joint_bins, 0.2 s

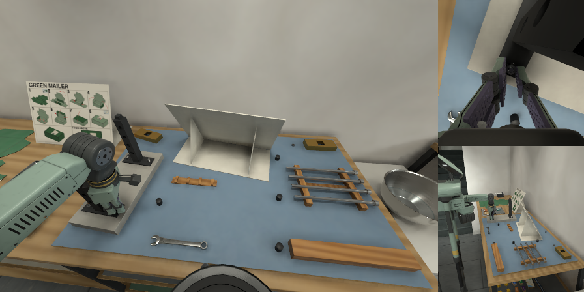R joints -110 99 83 124 89 92 59, 501 334 71, 2 18 -98, 95 29 7, 13. Torso joints 599. Base. Camera 240 3 557, 75 3 -66, 3 -100 0

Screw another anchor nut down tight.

127 128 128 128 127 128 208 26 128 128 128 128
